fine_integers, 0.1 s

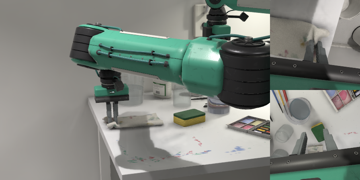R 700 52 206, 1 1 -100, -100 -6 -1, 40. L 728 407 18, 0 -1 -100, 5 100 -1, 8. Camera -698 634 516, 94 -20 -26, -22 -98 -3
70005,5206,20638,-22741,21500,55,3972,72830,40744,1765,761,31401,-105,751

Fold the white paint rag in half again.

70041,5241,20608,-22746,21503,53,3973,72731,40717,1612,753,31466,-85,435
